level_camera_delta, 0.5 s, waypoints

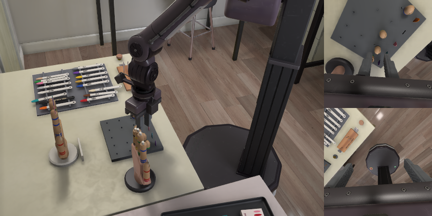R -33 483 1325, 0 100 0, 37 0 93, 110. L -33 769 798, 0 100 0, 64 0 77, 24. Base. Camera 1626, 2 66 75, 100 -3 0

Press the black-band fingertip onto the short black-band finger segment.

R501500500 L501509499500503501500 B500500500
